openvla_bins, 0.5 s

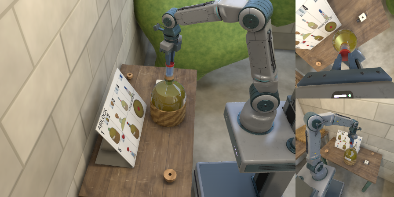R 105 -178 1435, 1 71 70, 62 -55 56, 20. Base. Camera 1952, -2 -72 -70

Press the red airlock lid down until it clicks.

130 108 106 127 128 128 61 128 128 128
